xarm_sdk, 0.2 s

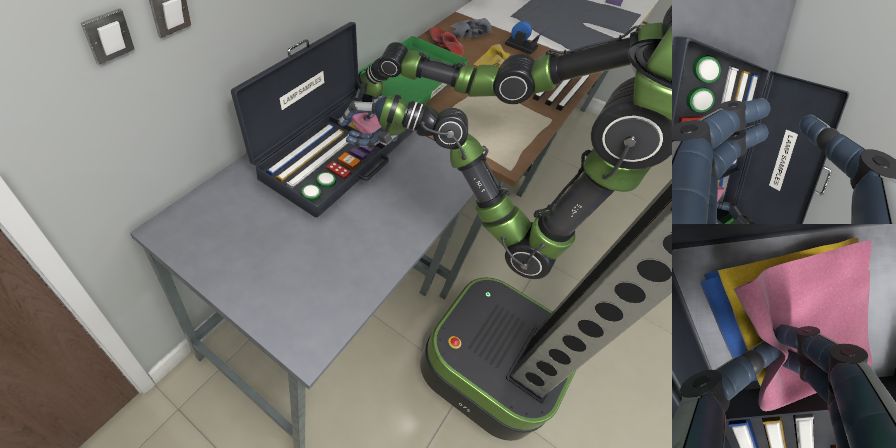R 774 -50 854, -2 0 -100, -100 0 2, 0, tips 0 -11 145, 12 1 147, -12 2 147. L 590 312 1102, 76 29 -58, 54 20 82, 24, tips 0 22 145, 12 -20 147, -12 -20 147. Base. Camera 115 1000 1761, 37 -52 -77, -77 -63 5
right.set_servo_cartesian([774.1, -49.9, 854.0, 178.7, 0.0, -89.7])
right.set_gripper_position(0)
right.move_thumb(0.0, -11.2, 145.0)
right.move_index(11.5, 1.5, 146.8)
right.move_middle(-11.5, 2.0, 146.8)
left.set_servo_cartesian([590.3, 312.1, 1101.6, 125.1, -0.1, 110.7])
left.set_gripper_position(164)
left.move_thumb(0.0, 21.6, 145.2)
left.move_index(11.5, -19.7, 146.6)
left.move_middle(-11.5, -20.1, 146.9)
base.move(0.0, 0.0, 0.0)

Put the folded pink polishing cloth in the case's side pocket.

right.set_servo_cartesian([781.6, -50.1, 843.7, 178.9, 0.1, -89.8])
right.move_thumb(0.0, -0.7, 140.7)
right.move_index(11.5, -7.0, 143.1)
right.move_middle(-11.5, -7.4, 143.0)
left.set_servo_cartesian([590.4, 312.0, 1101.6, 125.2, -0.1, 110.7])
left.set_gripper_position(169)
left.move_thumb(0.0, 21.5, 145.0)
left.move_index(11.5, -19.8, 146.5)
left.move_middle(-11.5, -21.2, 146.6)
